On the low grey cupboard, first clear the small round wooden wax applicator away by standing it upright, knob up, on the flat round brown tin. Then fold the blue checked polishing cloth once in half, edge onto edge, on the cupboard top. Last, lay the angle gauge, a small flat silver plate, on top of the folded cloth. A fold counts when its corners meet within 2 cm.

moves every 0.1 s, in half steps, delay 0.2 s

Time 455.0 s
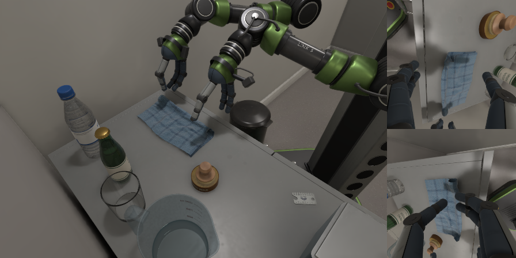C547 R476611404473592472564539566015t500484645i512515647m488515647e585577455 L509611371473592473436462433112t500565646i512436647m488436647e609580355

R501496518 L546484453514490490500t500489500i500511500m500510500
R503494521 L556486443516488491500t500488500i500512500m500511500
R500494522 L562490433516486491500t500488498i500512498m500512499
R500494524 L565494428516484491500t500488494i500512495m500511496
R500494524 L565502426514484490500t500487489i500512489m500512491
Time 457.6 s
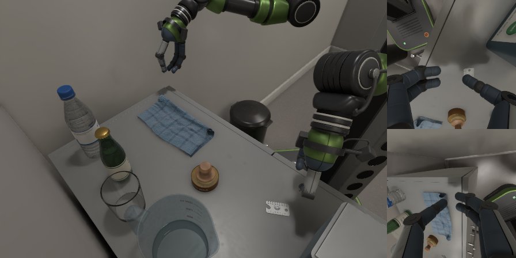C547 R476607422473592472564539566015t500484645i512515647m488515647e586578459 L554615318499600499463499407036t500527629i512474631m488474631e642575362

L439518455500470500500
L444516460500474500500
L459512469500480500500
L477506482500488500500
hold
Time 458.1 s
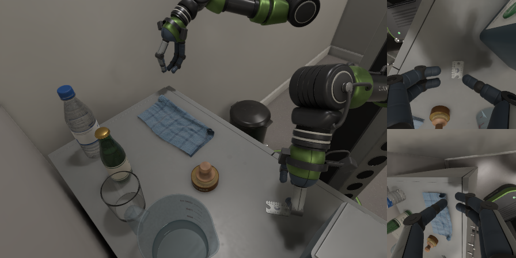C547 R475607422473592472564538566015t500484645i512515647m488515647e586578459 L544619311499600499479499402036t500527629i512474631m488474631e627579357

L498498498500498500500
hold
hold
hold
L502514500500498500500
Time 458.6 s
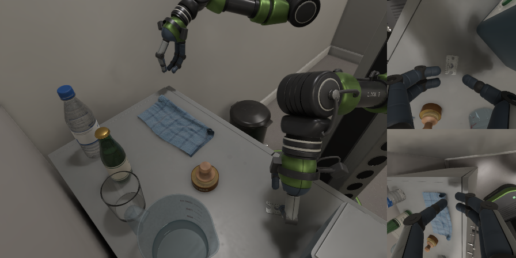C547 R476607422473592472564539566015t500484645i512515647m488515647e586578459 L542619309500600499483499401036t500527629i512474631m488474631e624580356

L502528500500496500500
L502540502500494500500
L502542502500492500500
L502538500
L502532500500494500500
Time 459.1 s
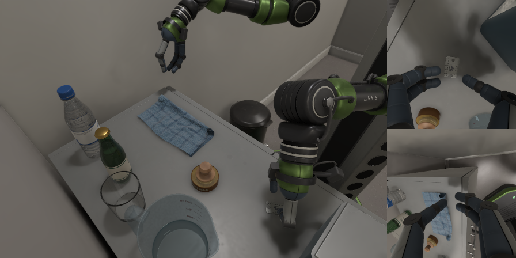C547 R476607422473592472564539566015t500484645i512515647m488515647e586578459 L542625309500600500486500401036t500527629i512474631m488474631e625580356

L502524500
L502518500500496500500
L502510500
hold
hold
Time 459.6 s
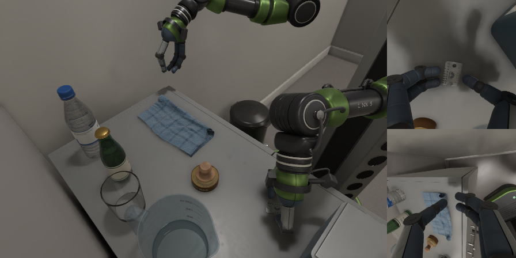C547 R475607422473592472564539566015t500484645i512515647m488515647e586578459 L542630309500600500489500401036t500527629i512474631m488474631e625580356

Lt500496501i500505500m500504500
Lm500505500
Lt500495500i500505500m500505500
L502504502t500495500i500505500m500505500
Lt500495500i500505500m500505500
Lt500495500i500505500m500505500
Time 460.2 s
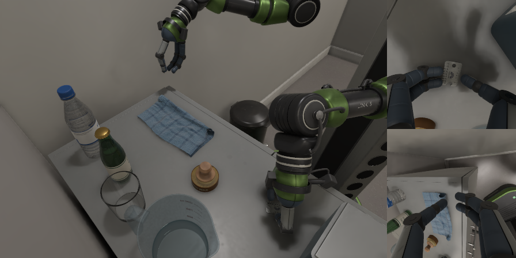C547 R475607422473592472564539566015t500484645i512515647m488515647e586578459 L541630309500600499489499401027t500523629i512479631m488479631e624580356

Lt500496501i500505500m500505500
Lt500496501i500505500m500501500
Lt500499500i500501499m500501499
Lt500498498i500503498m500503498
Lt500497498
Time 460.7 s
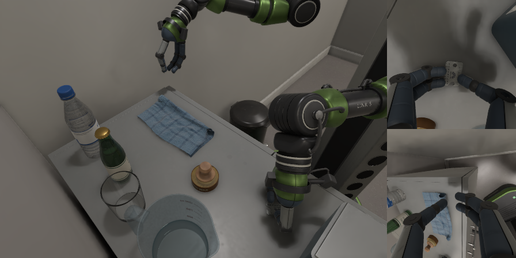C547 R476607422473592472564539566015t500484645i512515647m488515647e586578459 L541630309500600499489499401019t500519630i512483632m488483631e624580356

Li500504498
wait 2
L504486501
L502468502
L489446514
L474436534
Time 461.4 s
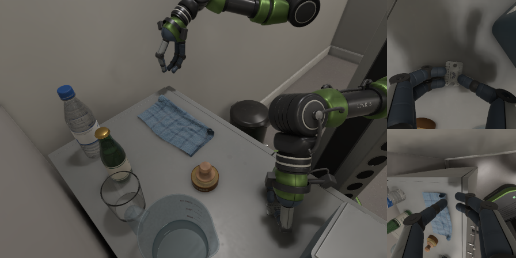C547 R475607422473592472564539566015t500484645i512515647m488515647e586578459 L542629309500600499489499401019t500519629i512483631m488483631e624580356

L453446563
L432462588
L415476609
L406486622502502500500
L401492627
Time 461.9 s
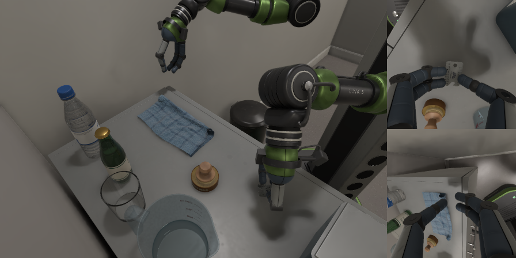C547 R476607422473592473564539566015t500484645i512515647m488515647e586578459 L533619320500600499489499401019t500519629i512483631m488483631e617580352

L399494627
L394498626
L390500621
L387502617
L388502611
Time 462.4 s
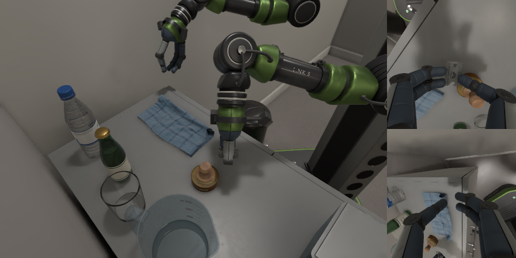C547 R475607422473592473564538566015t500484645i512515647m488515647e586578459 L512618346500600499488499401019t500519629i512483631m488483631e596579354

L393500604502502502500
L403498595
L415502581
L428512567502502500500
L450528546
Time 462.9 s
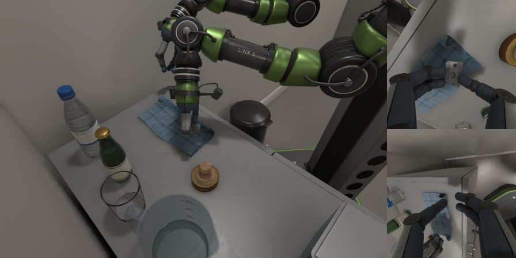C547 R475607422473592473564538566015t500484645i512515647m488515647e586578459 L489619368500600500488500401019t500519629i512483631m488483631e573571364

L471540528t500495498m500502500
L490540512
L497532504
L500518500
hold
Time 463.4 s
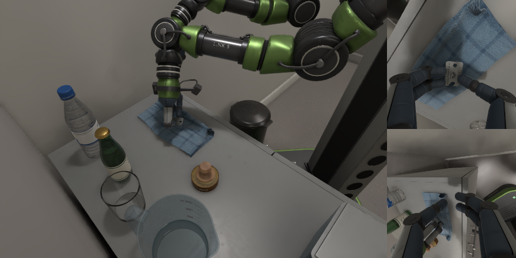C547 R475607422473592472564539566015t500484645i512515647m488515647e587578460 L481626376500600500487500401019t500519629i512483631m488483631e565566367

L502502498
hold
hold
hold
hold
